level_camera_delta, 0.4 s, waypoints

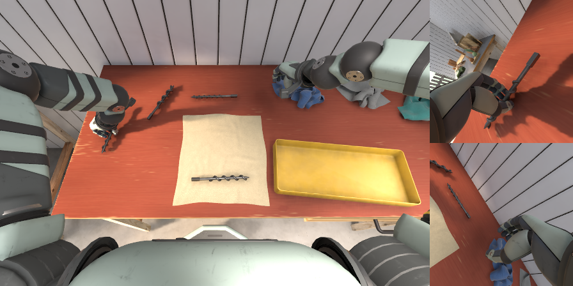R 201 483 453, -4 99 13, -26 -14 96, 42, tips 13 12 104, 18 67 105, 3 67 105, -10 67 102. L -378 646 387, 0 100 0, 95 0 -30, 14, tips 13 -24 104, 18 -51 105, 3 -51 105, -11 -50 102. Base. Head 0 62. Camera 1514, 0 88 47, 100 0 0

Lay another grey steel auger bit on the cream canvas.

R500500500t500500500i500500500m500501500r500500500 L499478499499499500487t500491498i499505498m501503499r500502500 B500500500 E501499
